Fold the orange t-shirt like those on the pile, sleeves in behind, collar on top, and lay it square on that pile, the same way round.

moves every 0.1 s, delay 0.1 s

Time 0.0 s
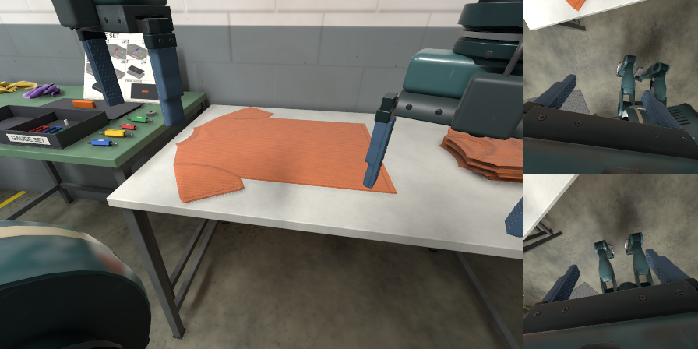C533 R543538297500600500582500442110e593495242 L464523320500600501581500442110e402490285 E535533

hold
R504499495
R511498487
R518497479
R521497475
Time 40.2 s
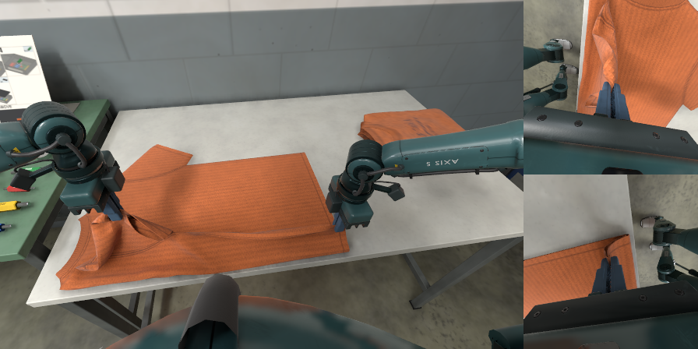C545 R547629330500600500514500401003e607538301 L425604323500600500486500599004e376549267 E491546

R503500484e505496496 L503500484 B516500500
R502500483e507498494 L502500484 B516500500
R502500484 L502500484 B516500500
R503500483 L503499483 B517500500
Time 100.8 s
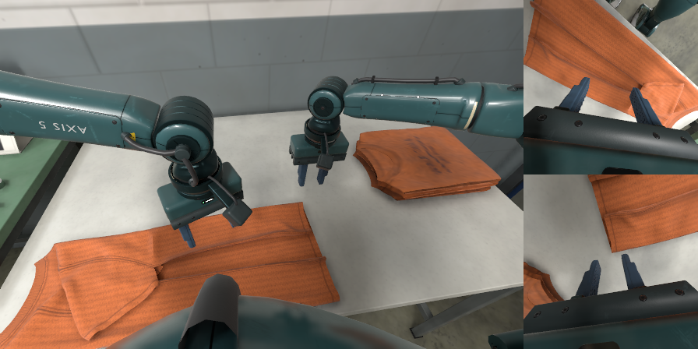C545 R530608350500600500401500486036e593540311 L479595308500600500414500450065e407520294 E491546

R498507500500500500505 L531515496500507500500e530506514
R498507499 L530515496500507499500
R498507499500500500503 L531515497501507499496
R498506500 L530515497500507500500
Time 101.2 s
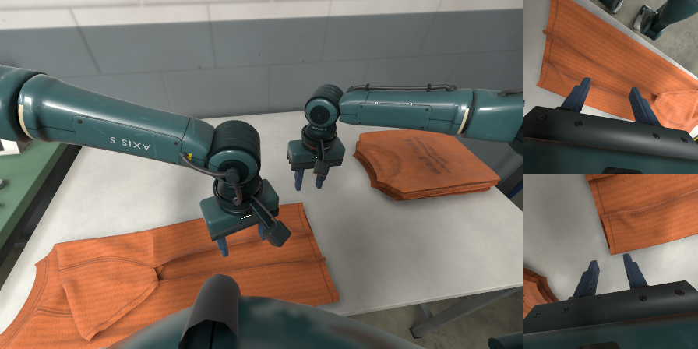C545 R529612349500600500401500486044e592541311 L493602307500600500409500459061e421524300 E491546

R498506500500500500503 L531515497500507500500
R497507499 L531515497500506499500
R497507499 L530515497500506499497
R498506500 L530515497501507500500
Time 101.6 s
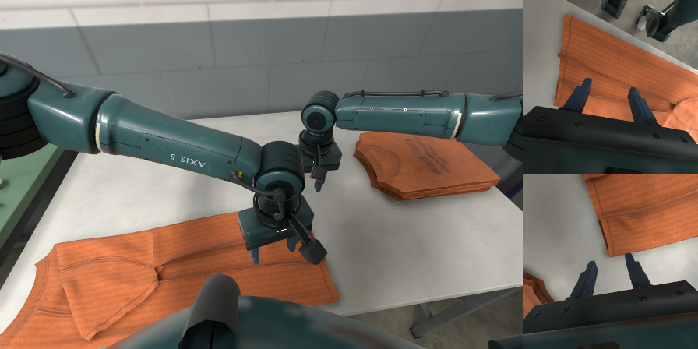C545 R528615349500600500401500486047e591543312 L507609305500600500405500469058e434530304 E491546

R498506500500500500505 L531515496501507500500
R498507500 L531514496500507500500
R498507499500500500503 L531514497500507499497
R498507499 L531515497500507499500
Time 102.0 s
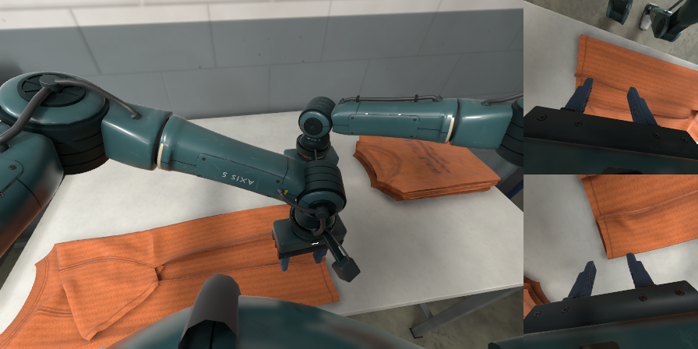C545 R527618349500600500401500486055e590544312 L520616304499600500402499479055e448535304 E491546

R498508500 L528515497500506500500
R498513500 L520517497
R498518499 L511519497501501499500
R498521499 L508520497e506517497
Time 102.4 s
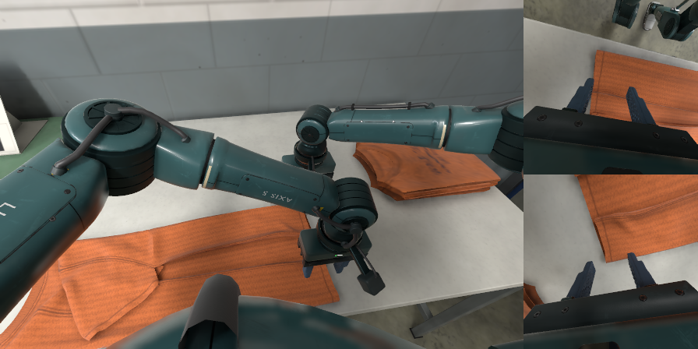C545 R527623349500600500401500486055e589546313 L530623303499600500401499486055e460542302 E491546

R498521500 L508521498e505523496
R499521500 L508521498e505528494
R499518501 L507518497e504525494
R499511500 L504510498e503515496
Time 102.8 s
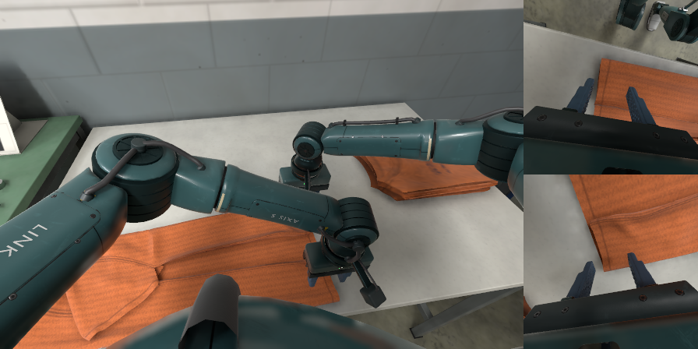C545 R526632349500600500401500486055e587551313 L534632301500600500401500486055e463552300 E491546

Le501504499
L500500500
hold
hold
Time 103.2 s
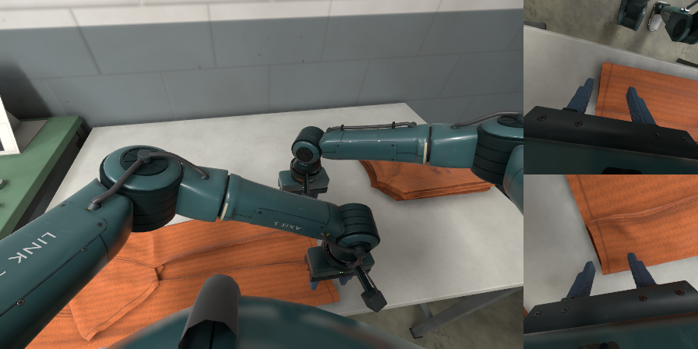C545 R526634349500600500401500486055e586552313 L534634301500600500401500486055e464555299 E491546

hold
R500504500500500501500 L500503501500500501500
R500508500500500502500 L500507501500500502500e503509497
R501509500500500503500 L500509500499500502500e503514496
R500509500 L500508499499500502500e503511496
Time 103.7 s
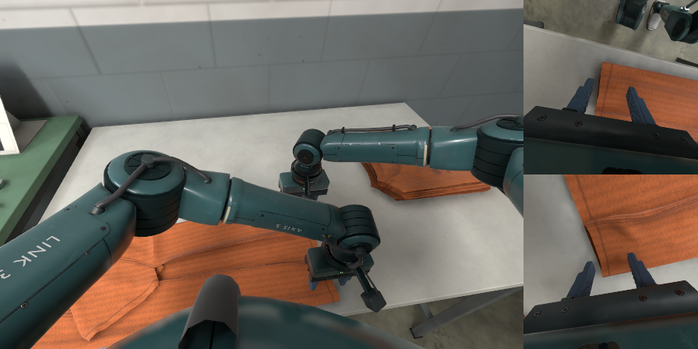C545 R526636349498600500401498485055e586553313 L534636301498600500401498486055e465556299 E491546

R500509500500500502500 L500508500500500502500e505508496
R500509500499500502500 L500508500500500502500e505507496
R501509500499501502500 L500508501500500502500e505508496
R500508500500500502500 L500508500500500502500e504508496
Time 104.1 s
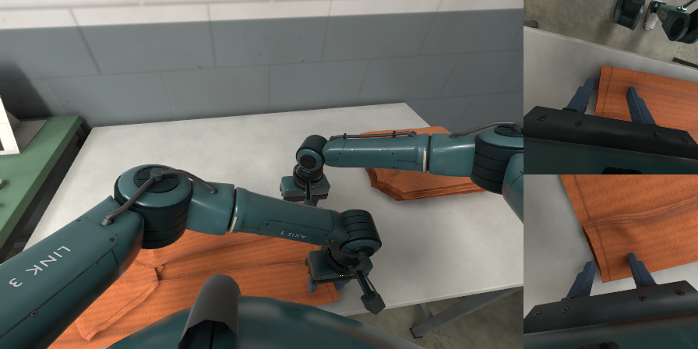C545 R526640349495600499401495486055e587556312 L534639301495600499401495486055e466561297 E491546

R500505500500500502500 L500505500e503506497
hold
L500502500500500500500
hold
hold
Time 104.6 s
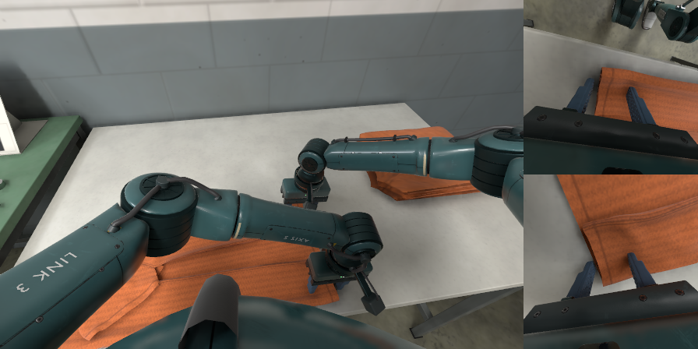C545 R526642349493600499401493486055e587557311 L534641302493600499401493486055e468563296 E491546

R500502500
R500502500500500500493 L500502500500500500495
R499502500 L499502500
R497502500500500500495 L498502500500500500495
R496502499 L497502500
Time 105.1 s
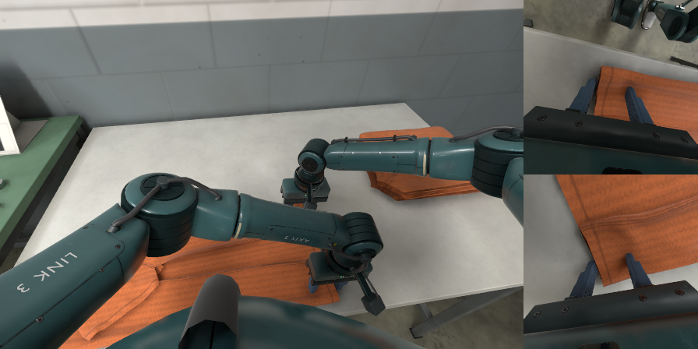C545 R526642349493600499401493486045e587557311 L534641302493600499401493486047e468563296 E491546

R497502499500500501495 L497502500500500501492
R498502499 L497502500
R498502500499500501495 L497502500500500500497
R497502500 L497502500500500501500
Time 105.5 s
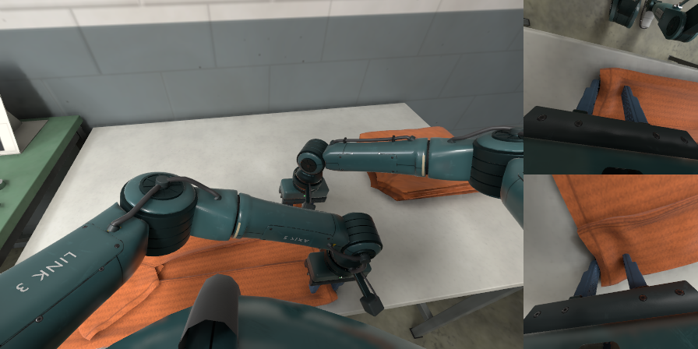C545 R525642349492600499401492486036e587557312 L533641301491600499401491486036e467563296 E491546

R498502500500500501496 L497503500500500501494
R497502499500500502500 L497503500499500501500
R497502500500500502495 L496502500499500501496
R496502499499500502500 L496502500500500502500
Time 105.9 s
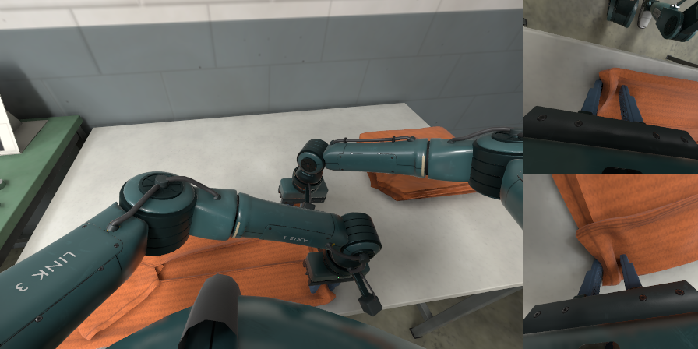C545 R524642349489599499402489486028e587558311 L532641301490599498402489486027e467563296 E491546

R497502500499500502494 L497503500500500502495
R497502500500500502500 L497502500500500502500
R498502500500500502495 L497502500500500503494e501507497
R497502499499499502500 L496502500e500506498
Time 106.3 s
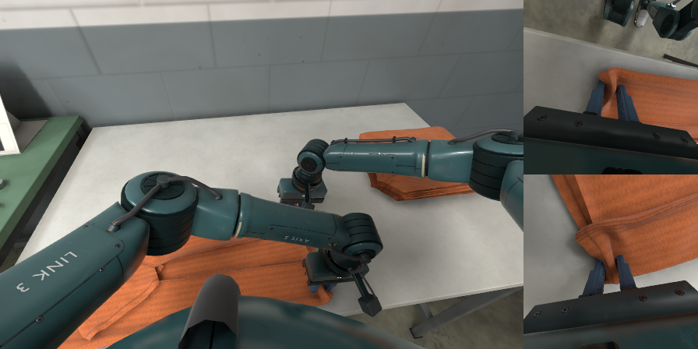C545 R522642349487599498402486486018e587558311 L531641301486599499402486486018e468562296 E491546

R498502499499500502495 L497502499499500501495
R497502500500500501500 L496502500
R498502500500500500496 L496502500500500500495
R497501500 L496502500
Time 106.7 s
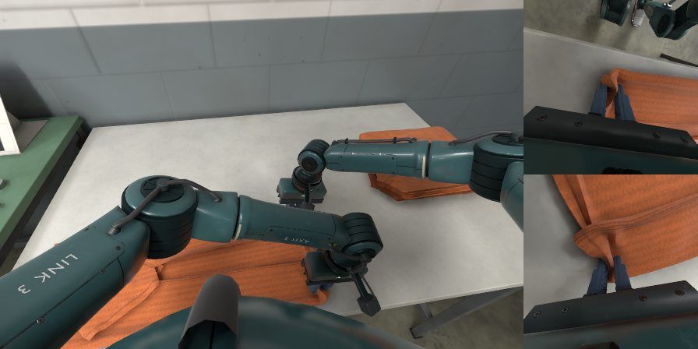C545 R521642348484599498402484486010e587559311 L529641301485599498402485486010e468564296 E491546

R497501500500500500496 L497502499500500500497
L497502499
R499502500
R499502500
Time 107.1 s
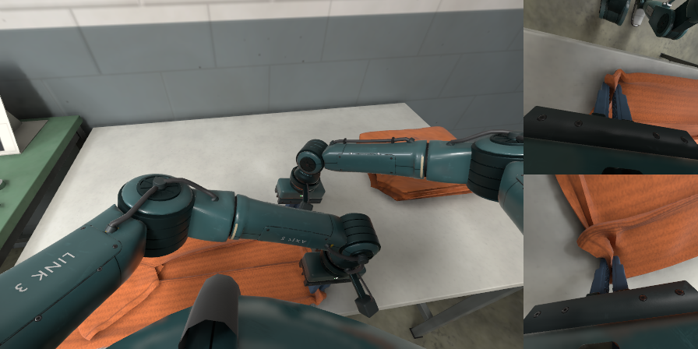C545 R520642348484599498402484486007e587559311 L529641301485599498402485486007e466564296 E491546

hold
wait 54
R497495500500500501500 L495496500500500502500
R494488499500500502500 L492489499499500503500
R493484499500500503500 L493485499499500503500
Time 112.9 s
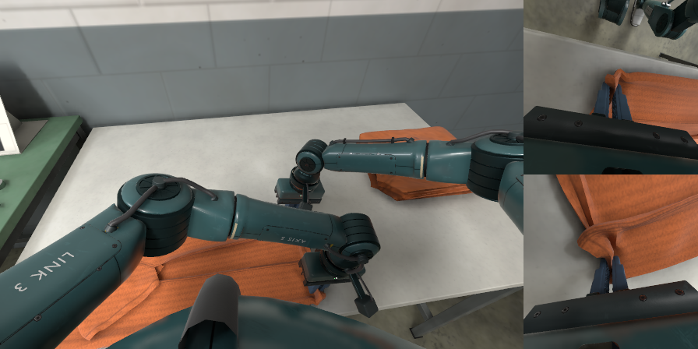C545 R520641348484599498402483486007e587558311 L528640301484599498402483486007e466563296 E491546

R492484499499500504500 L493484499500500504500
R490482499499500504500e501491502 L491482498500500504500
R488480498499500503500 L488481498499500503500
R487480497500500503500 L486480498499500503500
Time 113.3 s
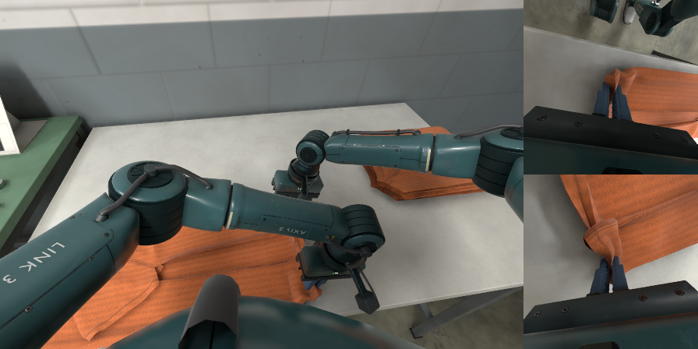C545 R516633347478598497403478486007e588556311 L524633300479598498403478486007e464559298 E491546

R487479497500500503500 L486480498499499503500
R488479498499500503500 L487480498499500503500
R487480498499500503500 L487480498500500503500
R486481497 L486480497500500502500
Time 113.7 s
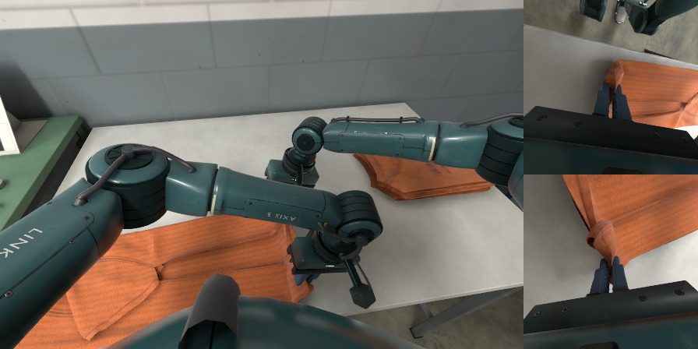C545 R510624346474596496404474486007e588553312 L518624299475597496404474487007e460554301 E491546

R485481497 L485482497
R484482497 L485482498
R485482497 L484482498
R485482497 L484482497
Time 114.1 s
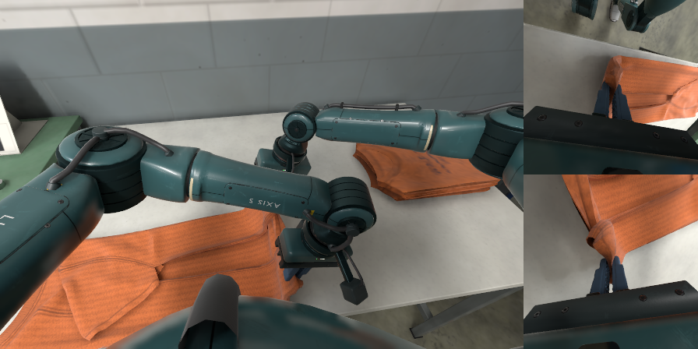C545 R504616345473596496405472487007e585550314 L512615298473596497405473487007e454549303 E491546

R485482497e491489505 L485482497
R485482497 L485482497
R485482497 L484482497
R484482497500500499500 L483483497
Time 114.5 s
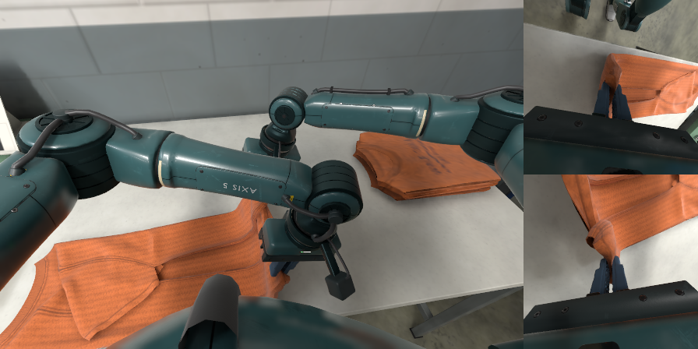C545 R497607344473596496405472487007e580545316 L505607296473596497405473487007e446545304 E491546

R482482497500500498500 L483483497500500499500
R481483497500500498500 L482483497500500498500e478483500
R482483497501500498500e490495502 L482483497500500498500e479477499
R483483496501500498500e481488505 L482483497500500498500e477480498
